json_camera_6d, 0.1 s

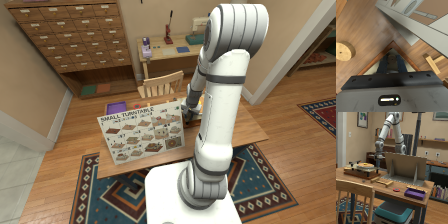R 132 31 796, 0 62 78, -91 -33 26, 26. Base. Head -11 51. Camera 1546, 0 -62 -78
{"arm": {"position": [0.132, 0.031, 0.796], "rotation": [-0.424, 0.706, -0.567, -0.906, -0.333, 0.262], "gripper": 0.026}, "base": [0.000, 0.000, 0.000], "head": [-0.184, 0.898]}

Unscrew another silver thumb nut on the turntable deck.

{"arm": {"position": [0.133, 0.031, 0.796], "rotation": [-0.214, 0.766, -0.606, -0.977, -0.171, 0.129], "gripper": 0.017}, "base": [0.000, 0.000, 0.000], "head": [-0.184, 0.898]}
